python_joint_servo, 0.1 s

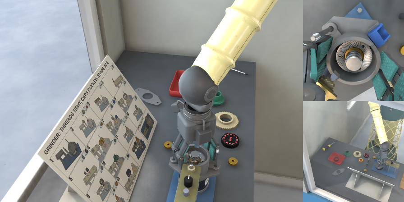R joints 121 0 28 84 -34 -46 105, 820 21 118, 0 0 -100, -90 -43 0, 76. Torso joints 731. Base. Camera 844 585 760, 11 -77 -63, -99 -10 -5
arm.servo_j([2.104, -0.001, 0.494, 1.466, -0.602, -0.794, 1.840])
arm.gripper.move(0.076)
torso.move(0.731)
base.move(0.000, 0.000, 0.000)

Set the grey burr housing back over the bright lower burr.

arm.servo_j([2.100, -0.002, 0.493, 1.464, -0.602, -0.793, 1.839])
arm.gripper.move(0.088)
